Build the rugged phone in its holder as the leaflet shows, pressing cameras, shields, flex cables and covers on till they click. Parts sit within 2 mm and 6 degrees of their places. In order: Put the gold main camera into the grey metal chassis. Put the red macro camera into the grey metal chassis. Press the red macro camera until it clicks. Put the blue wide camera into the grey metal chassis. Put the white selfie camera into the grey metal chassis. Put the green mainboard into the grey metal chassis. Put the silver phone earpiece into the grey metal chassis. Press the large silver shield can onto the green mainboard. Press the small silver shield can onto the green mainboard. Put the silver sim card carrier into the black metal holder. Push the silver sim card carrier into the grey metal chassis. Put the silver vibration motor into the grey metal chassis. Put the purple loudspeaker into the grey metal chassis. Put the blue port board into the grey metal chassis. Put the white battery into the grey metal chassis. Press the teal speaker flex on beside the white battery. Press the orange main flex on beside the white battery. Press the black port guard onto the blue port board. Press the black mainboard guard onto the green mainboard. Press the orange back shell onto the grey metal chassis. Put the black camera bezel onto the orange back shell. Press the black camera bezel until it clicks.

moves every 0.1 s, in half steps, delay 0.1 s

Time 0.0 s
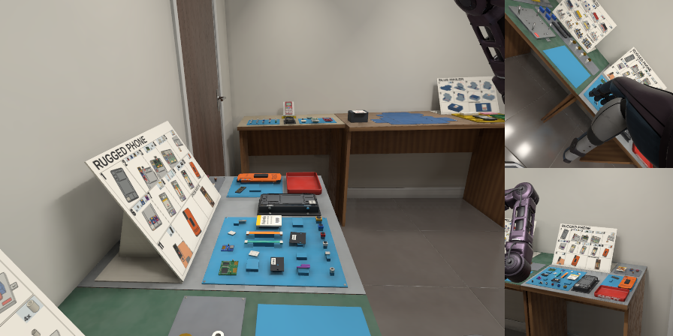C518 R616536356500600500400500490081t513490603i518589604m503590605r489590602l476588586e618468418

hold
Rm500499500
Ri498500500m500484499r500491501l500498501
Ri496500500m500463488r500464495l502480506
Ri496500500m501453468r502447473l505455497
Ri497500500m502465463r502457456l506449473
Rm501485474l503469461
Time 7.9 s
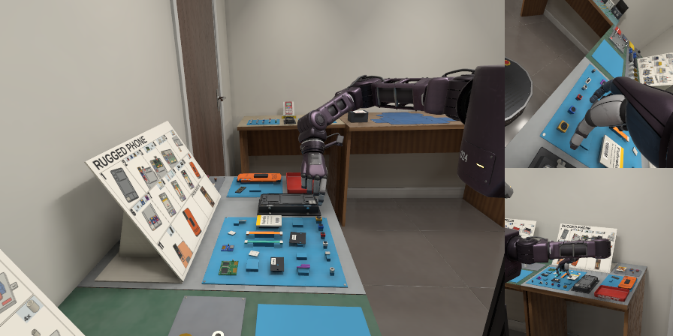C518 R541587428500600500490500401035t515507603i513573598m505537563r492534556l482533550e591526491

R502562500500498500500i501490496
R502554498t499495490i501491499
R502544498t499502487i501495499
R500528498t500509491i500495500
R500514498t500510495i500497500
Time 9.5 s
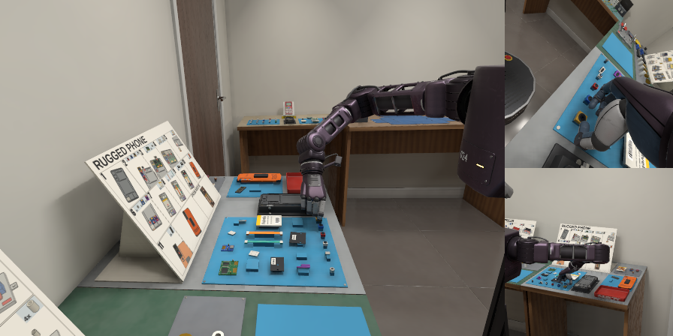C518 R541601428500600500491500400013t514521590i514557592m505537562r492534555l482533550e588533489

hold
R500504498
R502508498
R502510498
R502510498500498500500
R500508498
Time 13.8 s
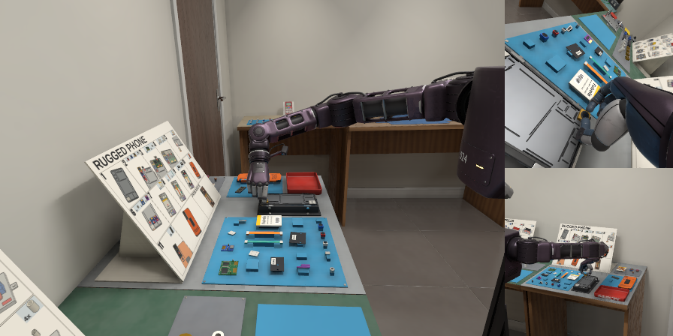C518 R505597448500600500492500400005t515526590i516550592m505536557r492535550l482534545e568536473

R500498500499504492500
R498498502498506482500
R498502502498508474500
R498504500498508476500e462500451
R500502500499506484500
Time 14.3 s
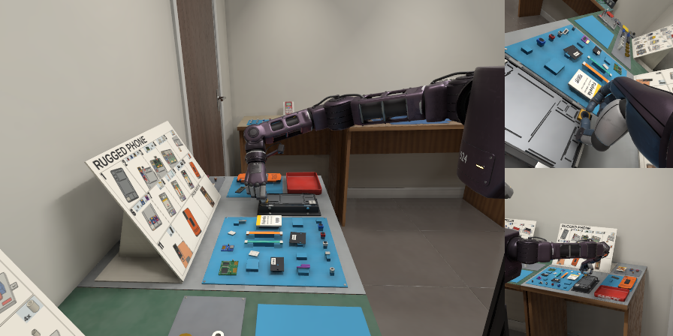C518 R505598448512599498488500401005t515526590i516550592m505536557r492535550l482534545e564538468

R500498500
R502502498
R502504498
R500506498
R502506498
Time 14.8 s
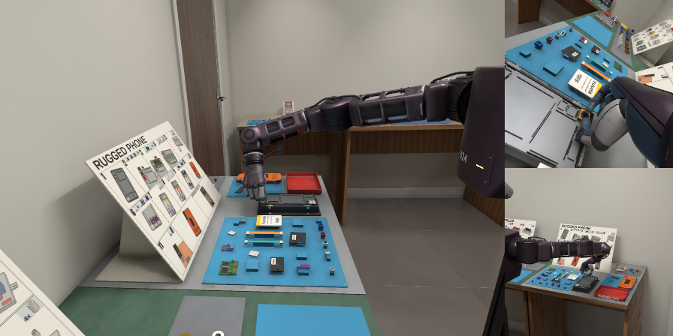C518 R505598449517599497486500401005t515526590i516550592m505536557r492535550l482534545e561537463

R502506498
hold
R502502498
R502500498t500502500i500497499
Rt500501500i500499500
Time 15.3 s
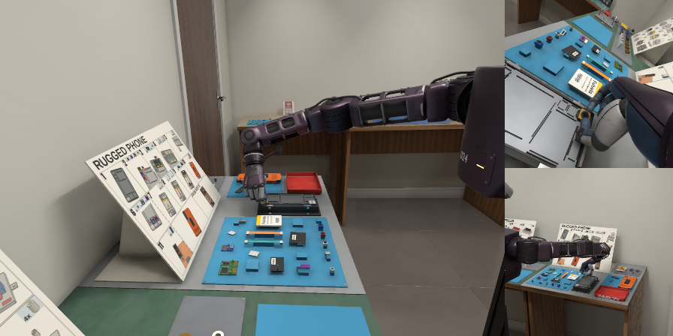C518 R505599449517599497486500401005t515525590i516549592m505536557r492535550l482534545e561538463

Rt500499500i500501500
Rt500497500i500504500
Rt500495501i500505500
Rt500497500i500506500m500500501r500500501l500500501
Rt499500500i499504500m500500503r500500502
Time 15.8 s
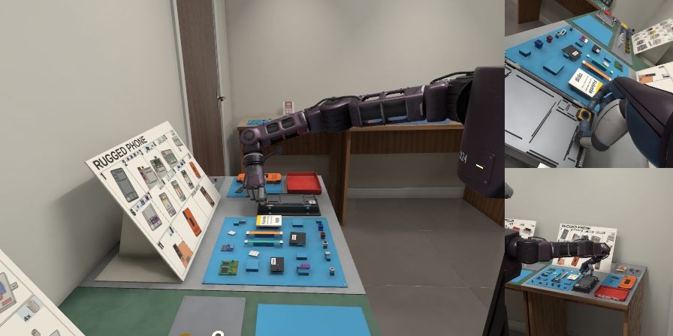C518 R505599449517599498486500401011t515521591i515554592m505536557r492535550l482534546e561538463

Rm500500504l500500501
Rr500500502l500500501
Rm500500502l500500501
Rr500500502l500500501
Rm500500501r500499503l501499503
hold
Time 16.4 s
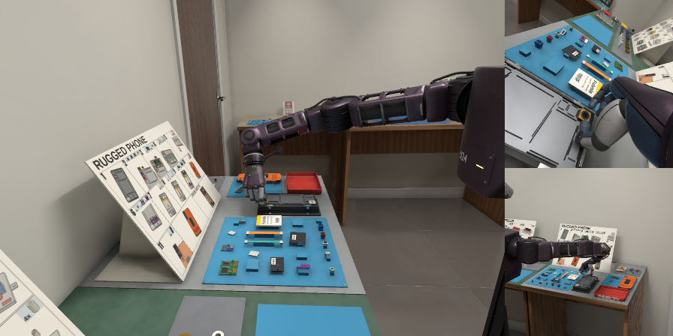C518 R505599449517599497486500401012t514522591i515557592m505536562r492535553l482534548e561538463

hold
R505486492t500502499i500498499
R515478483502498502500t500503499i500496499m500500498r500500498l500500498e517470531
R529478465502498504500t500501499i500498499m500501500r500499500l500500499
R546486448501498506500t500502499i500498499m500500499r500500498l500500499
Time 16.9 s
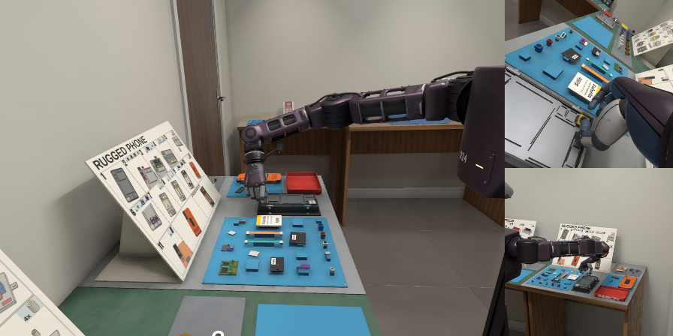C518 R507597447516599499487501401009t514524590i515554591m505536561r492534555l482533549e562536466

R562492429501498508500t501500500i500499500m500500501r500500501l500500501
R573496416501496510500t500501500i500498500m500500499r500500499l500500499
R581498407501496512500t500499501i500501501m500500501r500500501l500500501e540474541
R580498405499496512500t500500501i500501501
R578498405499496512500e515472517
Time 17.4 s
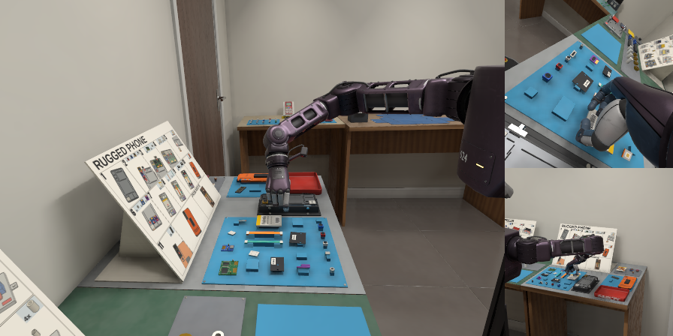C518 R522595429508600500489501401008t514525590i515554591m505536561r492534555l482533549e572528478

R575500409499496510500m500500501e504476504
R568504420499496508500e498478498
R559510433499496506500
R540524452500498504500
R524530470
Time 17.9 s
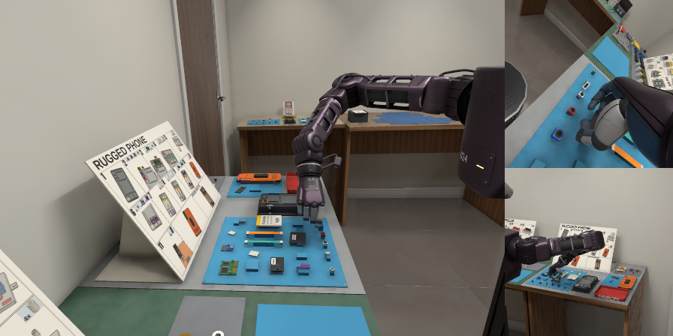C518 R537597410501600500492500400008t514525591i515554592m505536562r492534555l482533550e573523479

R511526487500500502500
hold
R502502498
hold
hold
R502502500
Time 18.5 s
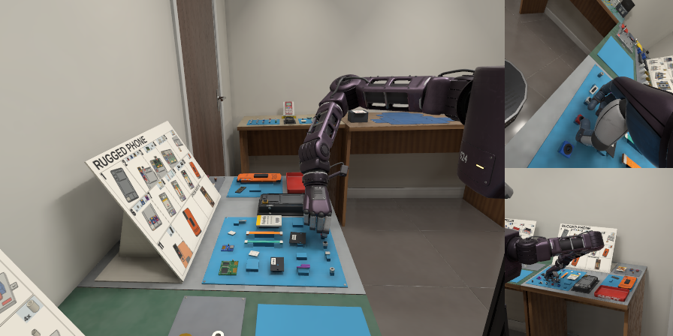C518 R539601407500600500492500400008t514525591i515554592m505536562r492534555l482533550e571524477

R502504502500502500500
R502508502
R502510500
R502510498
R502508496
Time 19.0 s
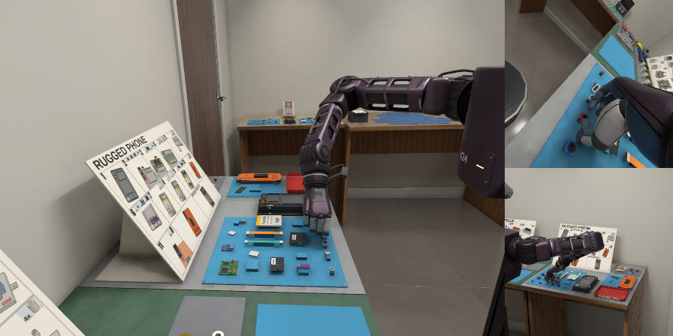C518 R539603408500600500491500400008t514525591i515554592m505536562r492534555l482533550e571525478

hold
R500500498
hold
Rt500505500i500495500
hold
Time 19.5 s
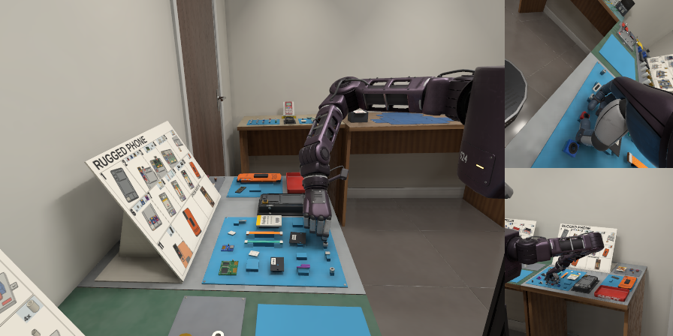C518 R539603408500600500491500400008t514525591i515554592m505536562r492534555l482533550e571526477

Ri500495500
Ri501494500
Rt500502500i500496500
Rt500499499i500498498
Rt501501498i501497497m500500498r500500498l500500498
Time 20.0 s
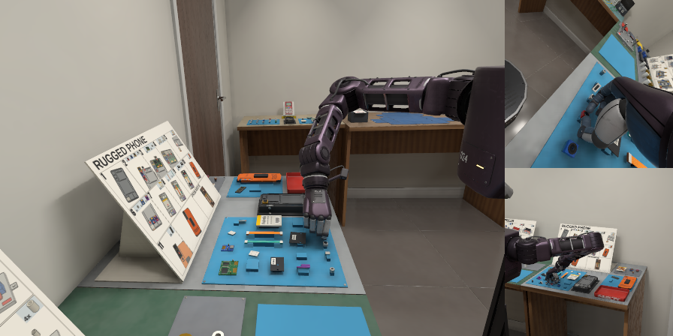C518 R539603407500600500491500400001t514529591i515549593m505536562r492534555l482533550e571525477

Rm500500497
Rt500504498i500496499r500500497
Rm500500497l501501498
Rr500500498
Rm500500498
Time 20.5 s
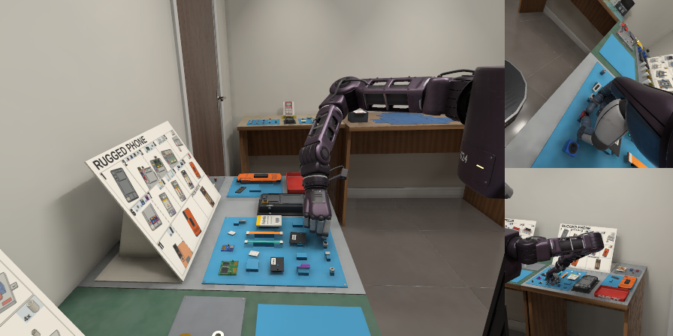C518 R539603408500600500491500400002t514528590i515548592m505536559r492534552l482533547e571525477

hold
Ri501496498r499501499l500500499
R502496498
R502490498
R500478500
R496468504
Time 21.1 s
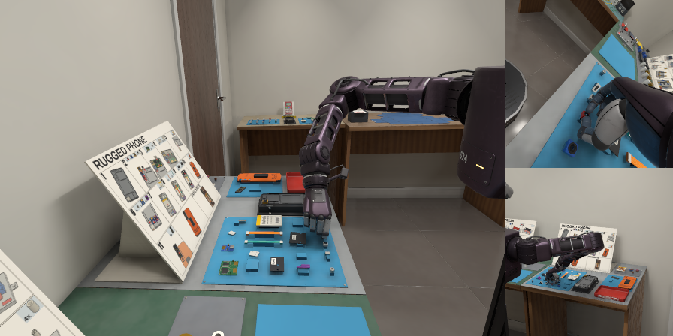C518 R539603408500600500491500400001t514528590i516548592m505536557r491535551l482534546e571525477

R488462519e515482513
R475462538e519488516
R461472561
R450486576
R443496589
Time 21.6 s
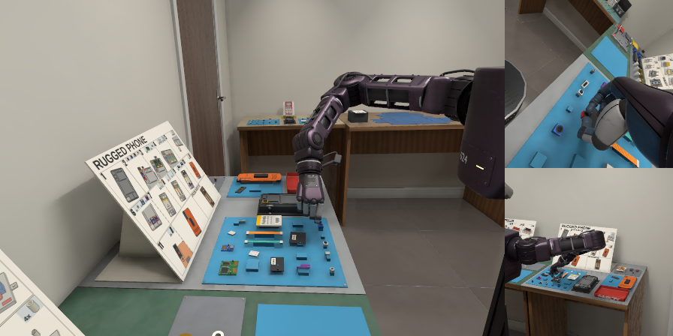C518 R535595415500600500491500400001t514528590i516548592m505536557r491535551l482534546e575522481

R439500591
R441500587e500516500
R445500583t501503499m500501499e494512495
R452500574e485510489
R459504564
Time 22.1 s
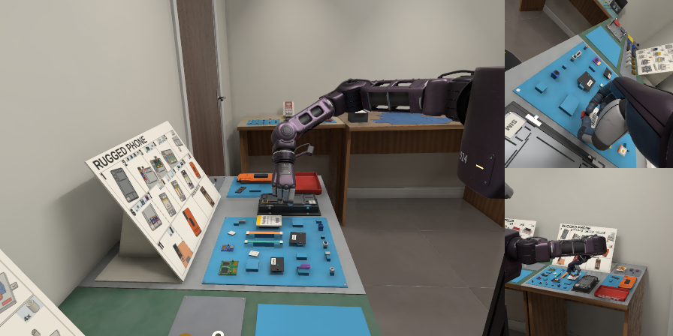C518 R521594436500600500491500400002t514528590i516548592m505537557r491535551l482534546e577527483

R470510547
R481518532
R489514515
hold
hold
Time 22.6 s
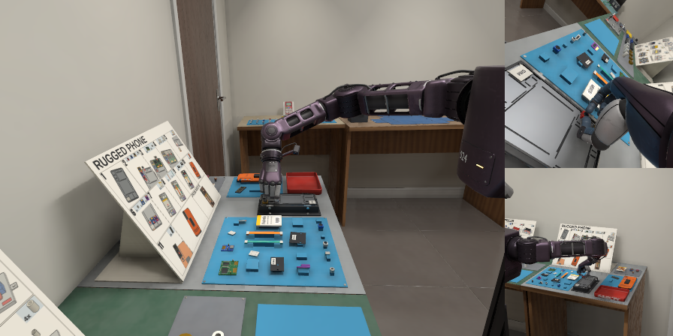C518 R514597448500600500491500400002t515528591i516548592m505537556r491535551l482534546e574531480

hold
hold
R500502500499510492500
R500504500499520488500
R500504500499518488500
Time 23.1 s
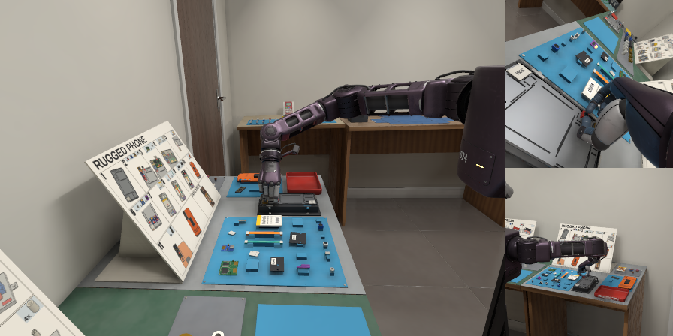C518 R514597448503600500487500401002t515528591i516548592m505537556r491535551l482534546e574531480

R502502498
R502504498
R502504498
R500506498
R502506498
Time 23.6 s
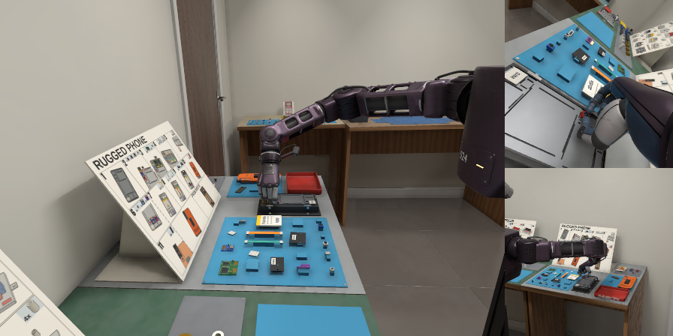C518 R514599448506600499482500402002t515528591i516548592m505537556r491535551l482534546e574532479

R502506498
R502504498
R502502498
R502500498t501503499i500498500
Rt500501500i500499500
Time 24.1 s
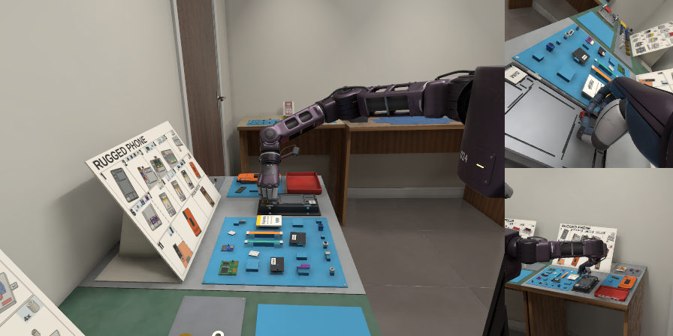C518 R514599448506600499482500402002t515527591i516547591m505537556r491535551l482534546e574532479

Rt500499500i500501500
Rt500497500i500503500
Rt500495500i500505500
hold
Rt500499500
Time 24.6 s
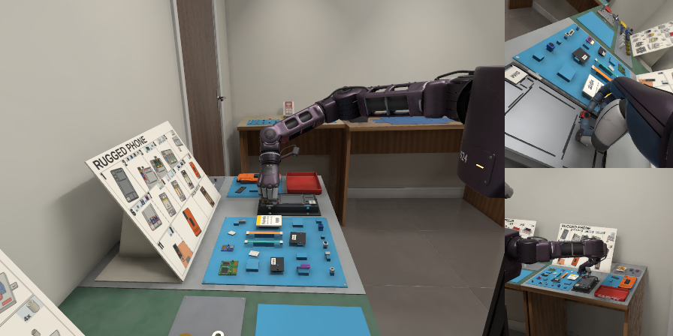C518 R514599448506600499482500402007t515524591i516550591m505537556r491535551l482534546e574532479

hold
hold
Ri499502501
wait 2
R502490498i500501500m500500502r500500502l500500501
R502484498t500501500m500499503r500499502l500499502
R502484498m500499504r500499503l500499503
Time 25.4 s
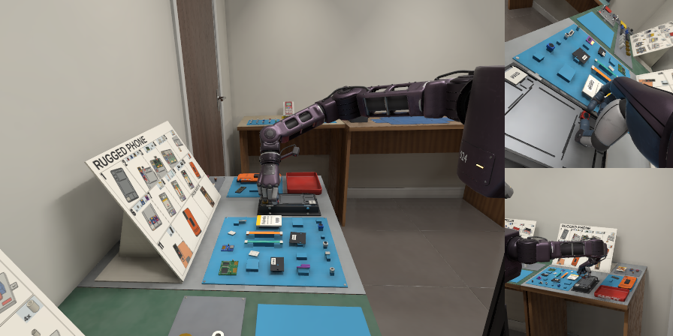C518 R514598448506600499482500402009t515524591i515553592m505537557r491535551l482534546e574532479

R502490500m500500503
R502496506500496504500m500500503r500500502
R503498510501490508500r500500502l500500501
R503500514501486510500
R503498514501486510500l501500501
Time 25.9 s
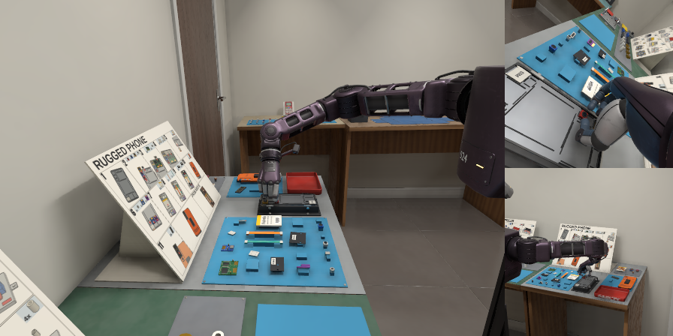C518 R514597449503600499486500401008t515524591i515554592m505536562r491534555l482533549e575531480

R503502508
R502504502
R502508498
R502508498
R502508498
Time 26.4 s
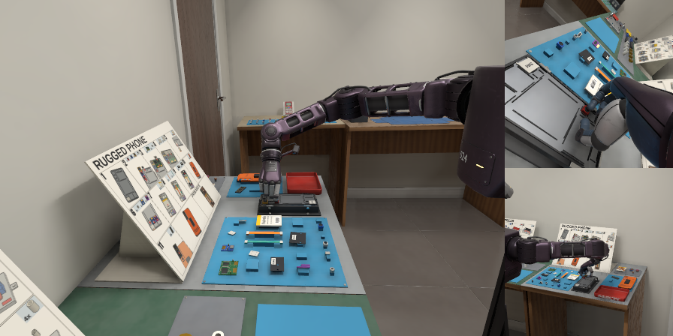C518 R514598451500600500491500400008t515525591i515553591m505536562r491534555l482533550e575532481

R502508500i499501501
hold
R502504500i499502502
R502500500e498492500
R502494500
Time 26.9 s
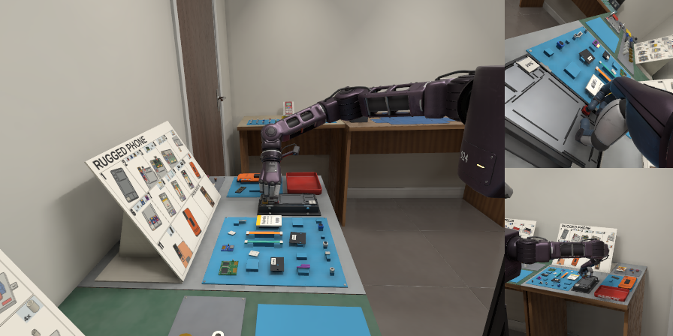C518 R514598451500600499490499400007t515525591i515553590m505536562r491534555l482533550e575533480

R502494498
Ri499502502
Ri500500501
Ri500500499
hold
R503494494t500498500i500502499
R509484487
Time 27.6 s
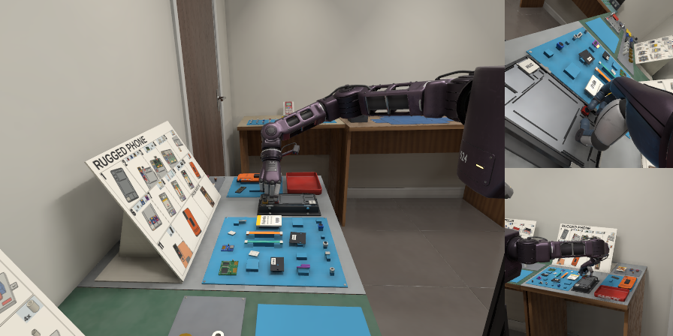C518 R514598451500600500491500400008t515524591i515555592m505536562r491534555l482533550e575531481

R522480474
R538486455
R553494435
R565498418500498500500
R571498412e519480514
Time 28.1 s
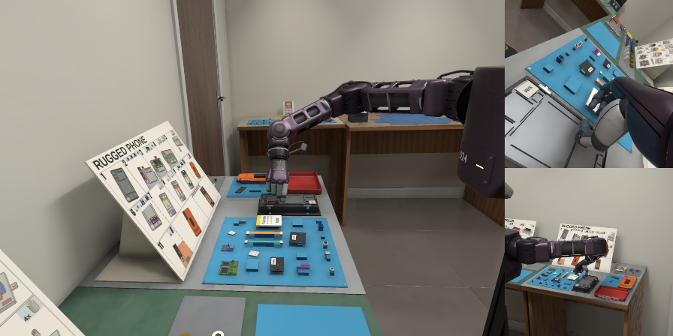C518 R520595443500600500490500400011t515523591i514557591m505536562r491534555l482533550e579528484

R573498410e509476509
R569502416
R562508425
R545516442
R531528461
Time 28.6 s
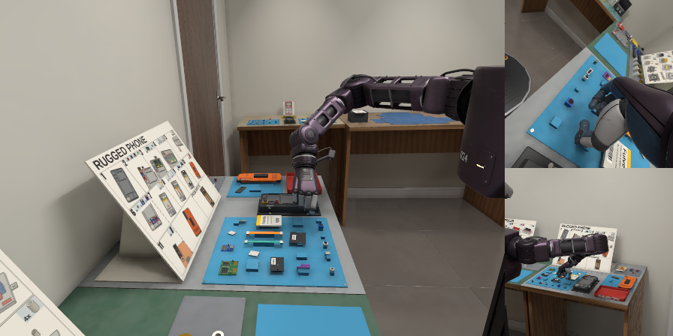C518 R536595423499600500491500400011t515523591i514557591m505536562r491534555l482533550e581524485

R516530479
hold
R502506498
hold
R500500498
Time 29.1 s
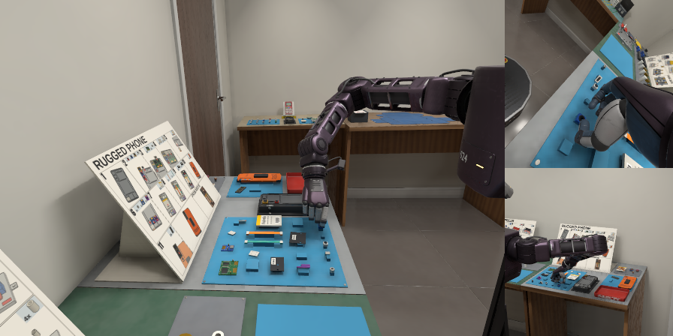C518 R540600418500600500491500400011t515523591i514557591m505536562r491534555l482533550e580526484

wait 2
R500504498
R502508500
R502510500
R502510500
R500508498
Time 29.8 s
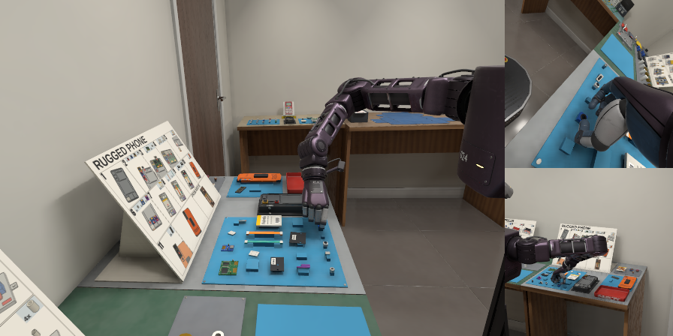C518 R540602418500600500491500400011t515523591i514557591m505536562r491534555l482533550e579527484

R500506498
hold
hold
hold
Rt500505500i501495500
hold
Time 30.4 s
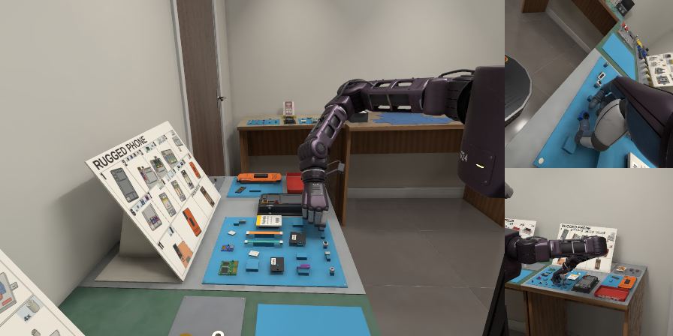C518 R540603418500600500491500400011t515523591i514556591m505536562r491534555l482533550e579528484

Ri501495500
Ri500495500
Ri500495500
Rt499497500i500495500
Rt500499499i500499499
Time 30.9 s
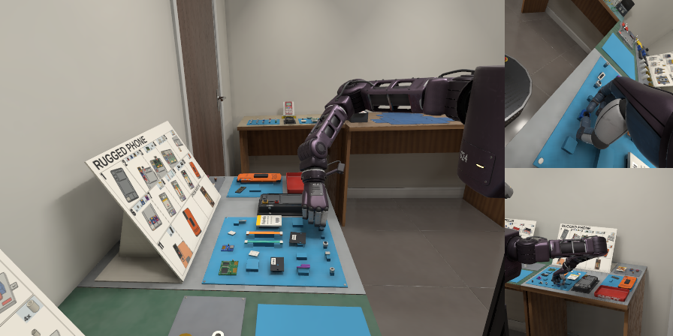C518 R540603418500600500491500400003t515527591i515549592m505536562r491534555l482533550e579528484

Rt500502498i500499498m500500498r500500498l500500498
Ri500497499m500500497
Rt500503499r500500497l500500498
Rm500500497l500500498
Rr500500498
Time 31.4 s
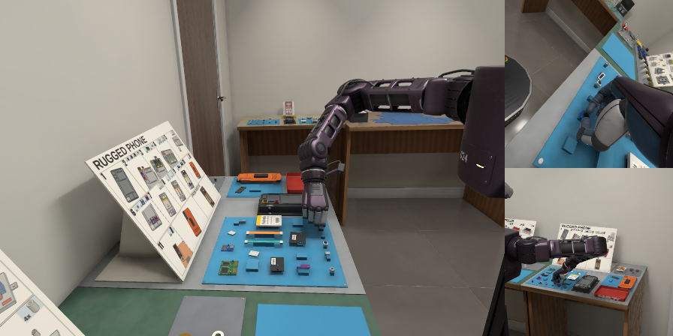C518 R540603418500600500491500400003t514526590i515548592m505536559r492534553l482533548e579528484

Rm500500498r500501498l500501499
Ri501497498l500501499
R502496498
R500490498
R498476500
